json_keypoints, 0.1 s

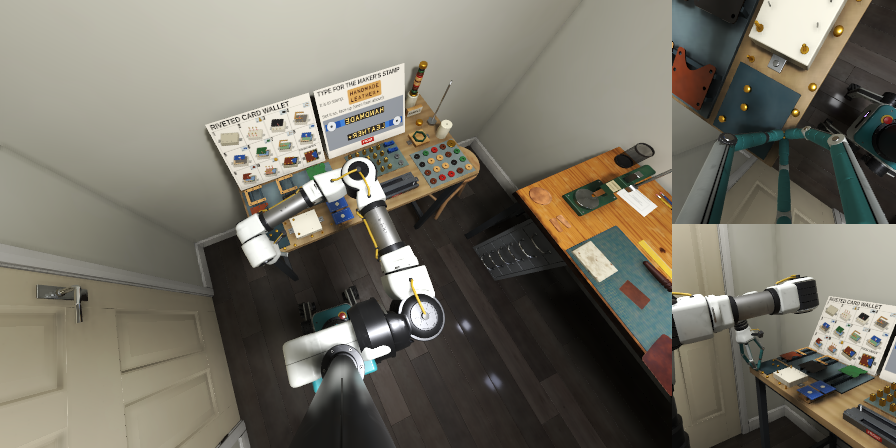R 411 145 17, 26 2 -97, -96 -7 -26, 1, tips 0 -7 199, 7 4 200, -6 3 200. Camera 106 -20 969, 34 -11 -93, -30 -95 0
{"arm": {"points": [380.0, 142.3, 132.5, 421.1, 146.0, 19.3, 400.4, 144.4, 13.8], "thumb": [0.0, -7.0, 199.2], "index": [6.7, 3.7, 199.6], "middle": [-5.9, 3.4, 199.8]}}

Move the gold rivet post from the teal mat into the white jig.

{"arm": {"points": [377.5, 138.1, 159.1, 415.5, 141.5, 44.9, 396.1, 140.0, 40.2], "thumb": [0.0, -3.5, 198.0], "index": [1.2, 0.9, 197.4], "middle": [-0.4, 0.5, 197.6]}}
